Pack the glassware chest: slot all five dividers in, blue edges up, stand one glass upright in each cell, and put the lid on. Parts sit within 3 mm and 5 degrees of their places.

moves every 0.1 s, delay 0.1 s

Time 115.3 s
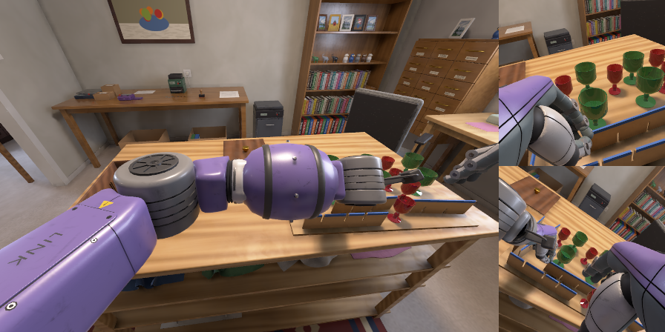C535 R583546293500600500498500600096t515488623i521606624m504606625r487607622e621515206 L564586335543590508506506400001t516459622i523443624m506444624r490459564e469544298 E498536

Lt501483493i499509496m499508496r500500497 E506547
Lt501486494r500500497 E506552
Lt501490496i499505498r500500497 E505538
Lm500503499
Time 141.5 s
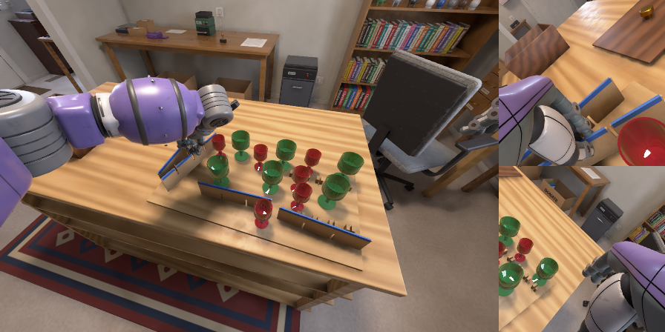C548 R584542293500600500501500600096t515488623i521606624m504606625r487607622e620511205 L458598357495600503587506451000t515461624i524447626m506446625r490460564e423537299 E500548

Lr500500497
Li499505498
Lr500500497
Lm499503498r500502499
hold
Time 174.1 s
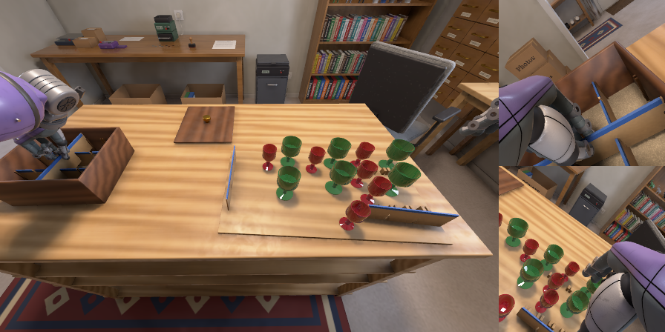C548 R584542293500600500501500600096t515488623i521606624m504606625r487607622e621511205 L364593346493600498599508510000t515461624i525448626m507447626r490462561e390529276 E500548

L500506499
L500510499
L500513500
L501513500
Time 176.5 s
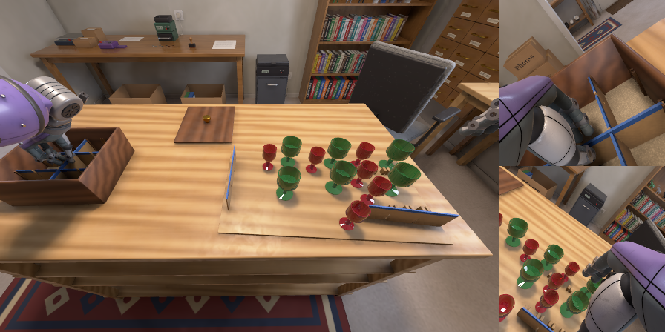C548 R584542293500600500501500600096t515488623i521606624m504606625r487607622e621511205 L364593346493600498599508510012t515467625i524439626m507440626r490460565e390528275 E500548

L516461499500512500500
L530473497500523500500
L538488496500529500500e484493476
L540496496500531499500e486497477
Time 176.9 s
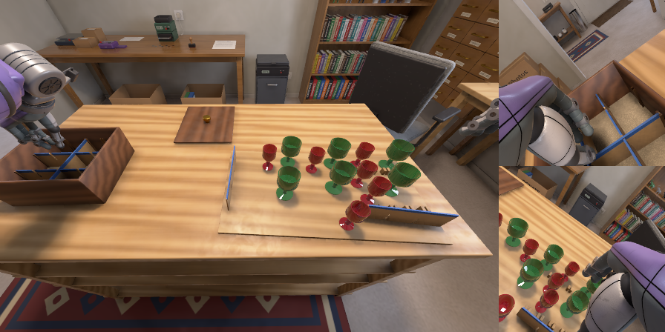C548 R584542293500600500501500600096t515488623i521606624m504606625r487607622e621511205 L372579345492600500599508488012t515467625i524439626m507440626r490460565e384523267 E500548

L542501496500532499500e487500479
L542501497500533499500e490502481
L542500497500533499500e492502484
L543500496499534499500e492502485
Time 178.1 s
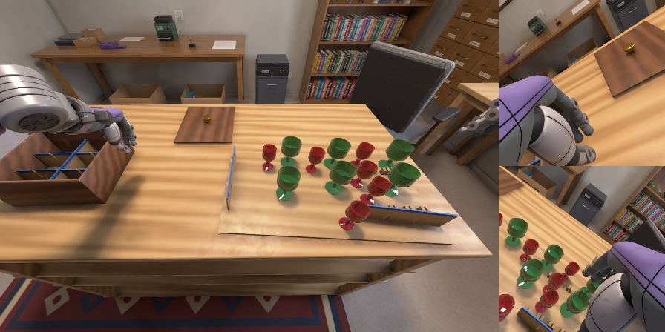C548 R584542294500600500501500600096t515488623i521606624m504606625r487607622e621511205 L425579341499600507502507400012t515467625i524439626m507440626r490460565e378524255 E500548

L542501497500532500500e504497511
L542501497500533499500e506496515
Re499499500 L542501497499533499500e509495518
L542501497499533499500e512495521
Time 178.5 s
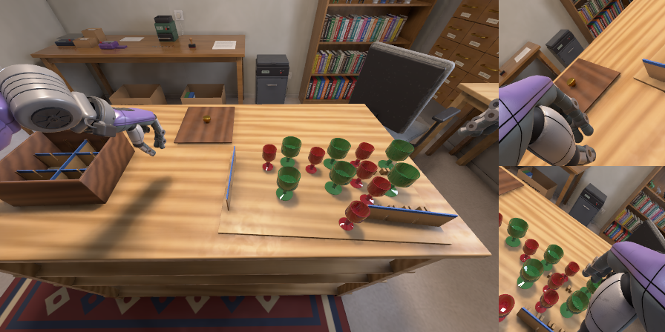C548 R584543294500600500501500600096t515488623i521606624m504606625r487607622e620511205 L443579339502600507457507410012t515467625i524439626m507440626r490460565e381523261 E500548

L541500497500533500500
L541499498500532500500
L542501497500533500500
L542501497500533500500
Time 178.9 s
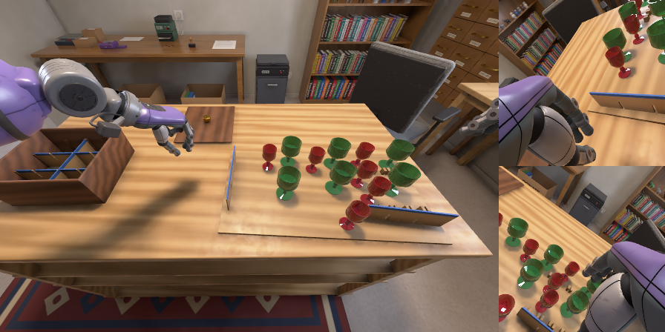C548 R584542293500600500501500600096t515488623i521606624m504606625r487607622e620511205 L461579338505600504420506440012t515467625i524439626m507440626r490460565e388522272 E500548

L541501497500533500500
L541500497500532500500e529507532
L539501497500530499500e531506530
Re501502501 L533502498500526499500
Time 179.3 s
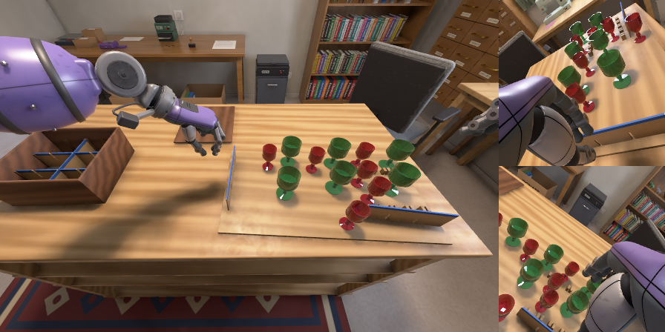C548 R584542293500600500501500600096t515488623i521606624m504606625r487607622e620511205 L476579336506600502403506477012t515467625i524439626m507440626r490460565e396524282 E500548

L523506498500518500500
L512510499500510500500
L505505500500504500500
hold
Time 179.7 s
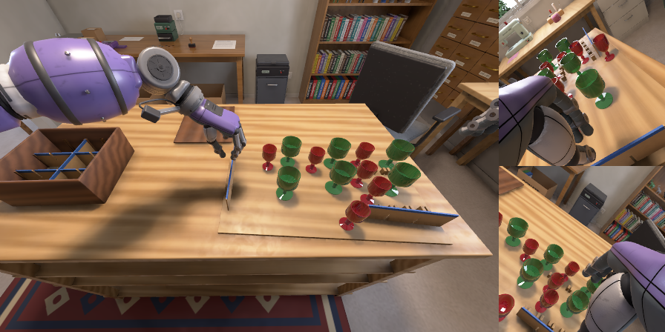C548 R584542293500600500501500600096t515488623i521606624m504606625r487607622e621512205 L487582336507600500400507506012t515467625i524439626m507440626r490460565e406528291 E500548

hold
L499501500
hold
hold
hold
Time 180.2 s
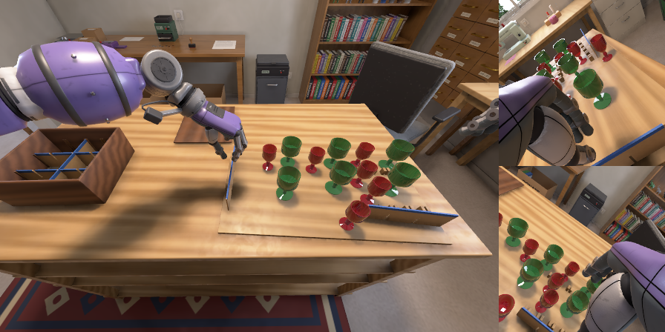C548 R584542294500600500501500600096t515488623i521606624m504606625r487607622e621512205 L487582336506600500400506506012t515467625i524439626m507440626r490460565e406528291 E500548

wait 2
L499507501
L499515501
L500522500
L500525499
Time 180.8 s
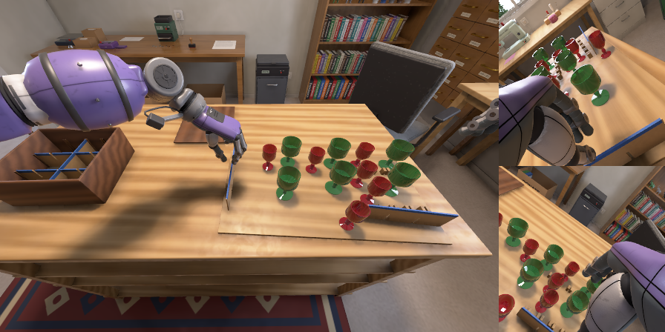C548 R584542294500600500501500600096t515488623i521606624m504606625r487607622e621512205 L486587336506600500400506505012t515467625i524439626m507440626r490460565e406531291 E500548

L500526500e502509501
L500522500
L500516500
L500513500
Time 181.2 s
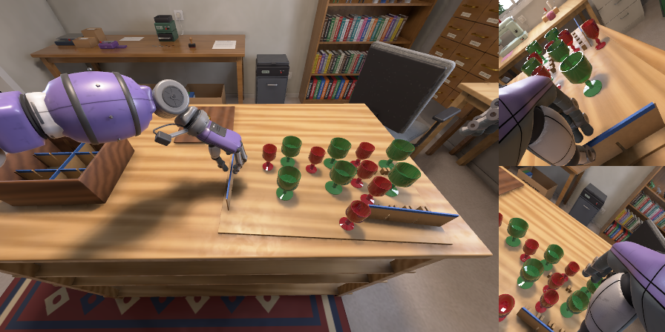C548 R584542293500600500501500600096t515488623i521606624m504606625r487607622e621512205 L486597336506600499400506506012t515467625i524439626m507440626r490460565e407535291 E500548

L500507500
hold
L500500500
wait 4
L501499500
hold
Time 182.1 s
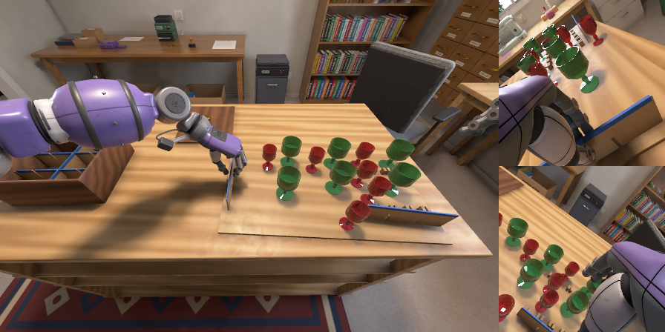C548 R584542293500600500501500600096t515488623i521606624m504606625r487607622e621512205 L486598336506600500400506506012t515467625i524439626m507440626r490460565e407536291 E500548

hold
hold
Lt500493500i500506500m499506500
hold
Lt500493499i500507499m500507499
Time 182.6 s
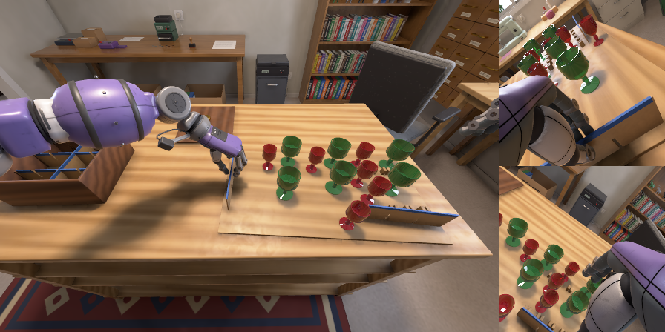C548 R584542293500600500501500600096t515488623i521606624m504606625r487607622e621512205 L487598336506600500400506506004t515462625i524443626m506444626r490460565e408536291 E500548

Lm500502499
Lt501494498i499504499m500503498
Lt501490497i499505499m499505498r500500497
hold
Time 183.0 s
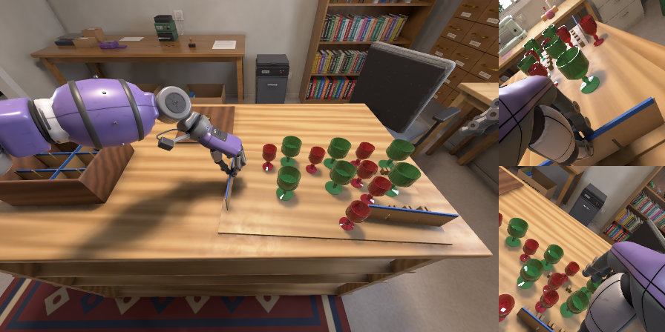C548 R584542293500600500501500600096t515488623i521606624m504606625r487607622e621512205 L487598336506600500400506506000t515460624i524446626m506446625r490460565e408536291 E500548

Li499504498r500500497
Lr500500497
Lm500504498r500502499
hold
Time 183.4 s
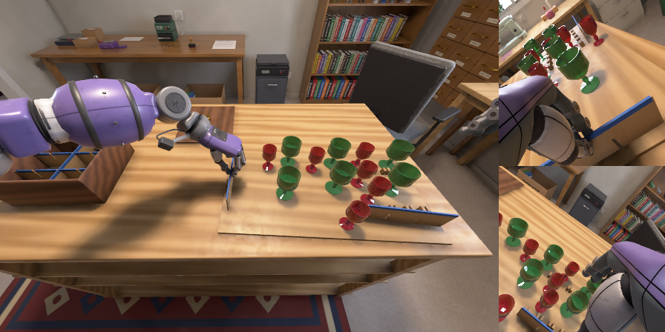C548 R584542293500600500501500600096t515488623i521606624m504606625r487607622e621512205 L487598336506600500400506505000t515460624i524446625m506446626r490460561e408536291 E500548

Lr500501500
Lr500501500
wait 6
L500491500
L500480500
L500465500
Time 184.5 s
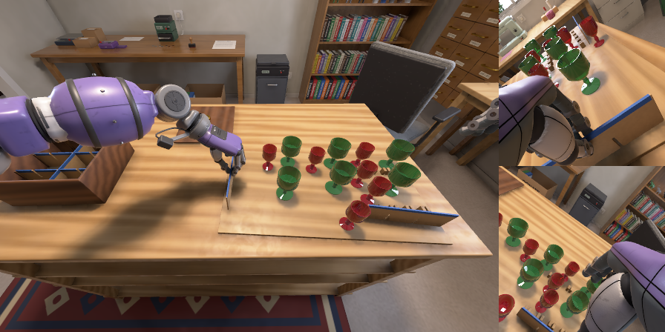C548 R584542293500600500501500600096t515488623i521606624m504606625r487607622e621512205 L487594336506600500400506505000t515460624i524446625m506446626r490463562e407534291 E500548

L500456500e497477498
L500447500e498471498
L498446500500499500500
L490453501500492500500
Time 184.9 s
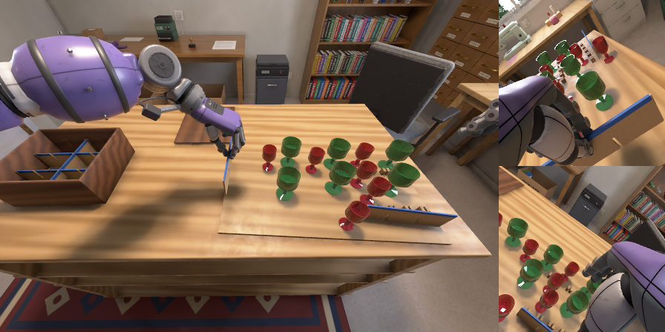C548 R584543294500600500501500600096t515488623i521606624m504606625r487607622e621512205 L486574336506600500400506505000t515460624i524446625m506446626r490463562e406524290 E500548

L480464502500484500500
L471481502500478500500
L466493503500474500500e473490472
L465500503499473500500e474493472
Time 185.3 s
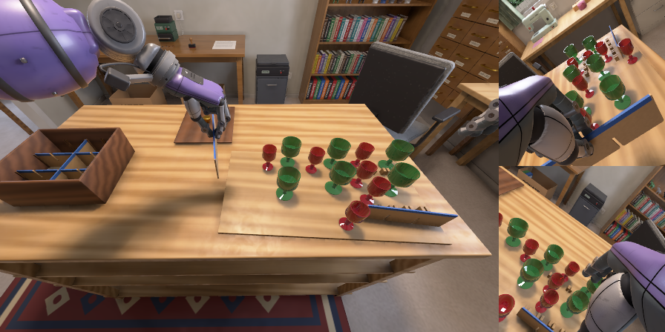C548 R584542294500600500501500600096t515488623i521606624m504606625r487607622e621512205 L476565337506600502403506476000t515460624i524446625m506446626r490463562e396518281 E500548

L464501504499472500500e476493471
L465500504500472500500
L465501503500472500500
L464499503500472500500
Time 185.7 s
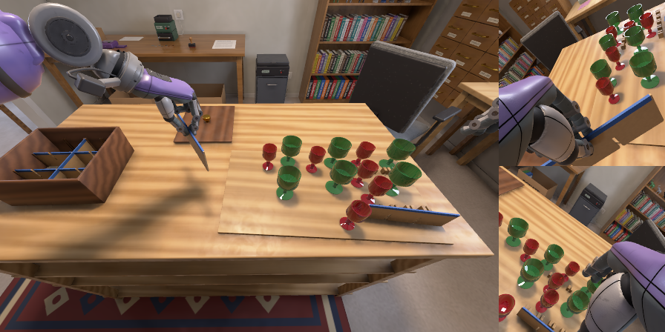C548 R584541293500600500501500600096t515488623i521606624m504606625r487607622e621511205 L461564338505600504420506440000t515460624i524446625m506446626r490463562e387516270 E500548

L464501503500472500500
L465500504500472500500
L465500504500472500500
L465500504500472500500e492500484
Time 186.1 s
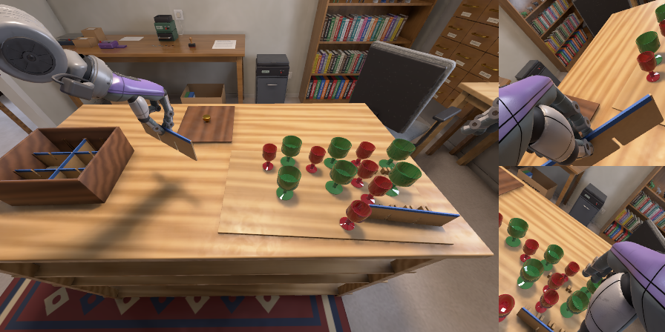C548 R584541293500600500501500600096t515488623i521606624m504606625r487607622e621512205 L446564340504600506451507413000t515460624i524446625m506446626r490463562e382517261 E500548

L465501503500472501500e494499487
L465500504500472501500
L465501504500472500500
L465500504500472500500
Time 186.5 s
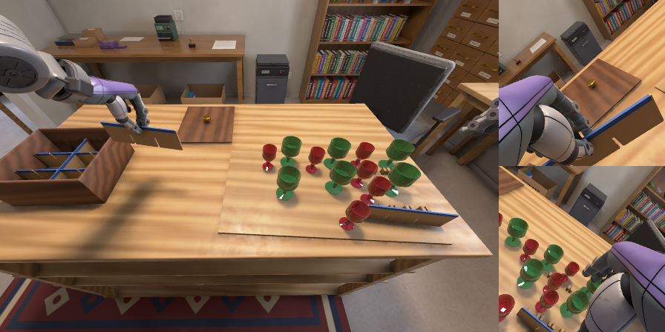C548 R584542293500600500501500600096t515488623i521606624m504606625r487607622e621512205 L431565342501600507488507401000t515460624i524446625m506446626r490463562e379518256 E500548

L465500503500472500500
L465500504500472500500
L465500504500472500500
L466501504499473501500e503495505
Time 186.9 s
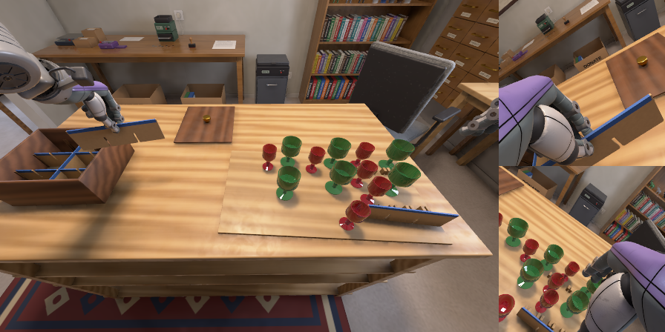C548 R584542293500600500501500600096t515488623i521606624m504606625r487607622e621512205 L416565343499600506529506404000t515460624i524446625m506446626r490463562e379519255 E500548

L465501504499473501500e503493505
L465500504500472501500
L465500504500472500500
L465500504500472500500
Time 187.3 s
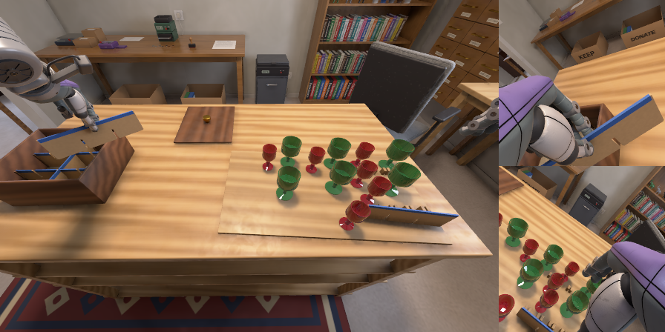C548 R584542293500600500501500600096t515488623i521606624m504606625r487607622e621512205 L401565345497600505564506423000t515460624i524446625m506446626r490463562e380517258 E500548

L465501504500472501500
L465501504500472501500
L466500504500473501500
L467501503500475500500e509495515
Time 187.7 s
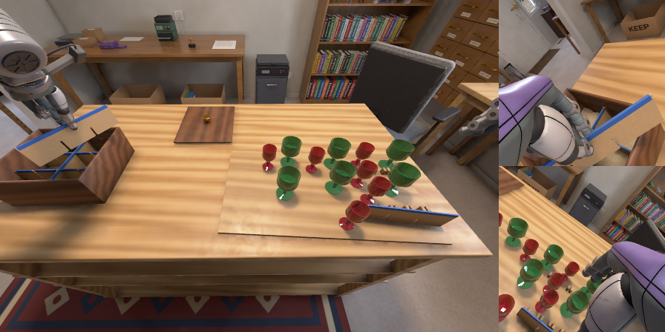C548 R584542293500600500501500600096t515488623i521606624m504606625r487607622e621512205 L386565347495600503589506454000t515460624i524446625m506446626r490463562e383516263 E500548

L471503503500477500500
L480508502500484501500
L491512501500493501500
L496510500
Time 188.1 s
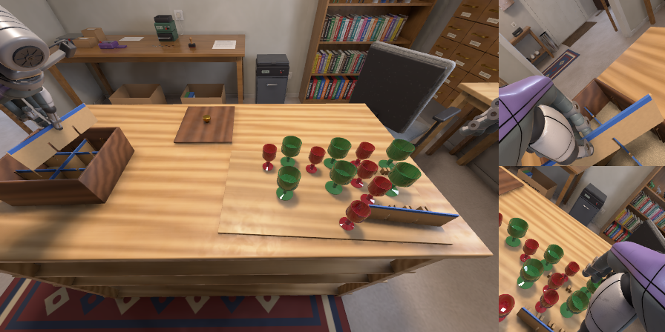C548 R584542293500600500501500600096t515488623i521606624m504606625r487607622e621512205 L378568347494600502597506477000t515460624i524446625m506446626r490463562e386516267 E500548

L499503500500499500500
hold
L501500501
L501501500
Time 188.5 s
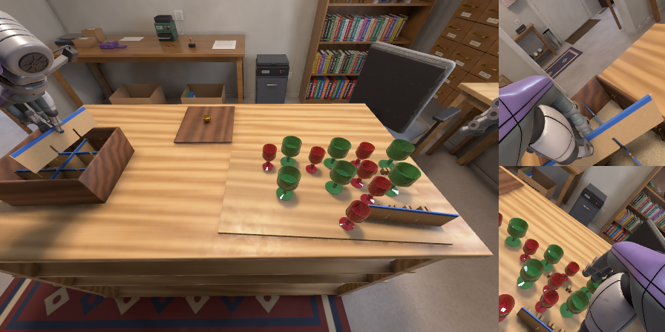C548 R584542293500600500501500600096t515488623i521606624m504606625r487607622e621512205 L377569348494600502597506478000t515460624i524446625m506446626r490463562e386516268 E500548

L501504500500501501500
L501508499
L501514499
L500518500500499501500
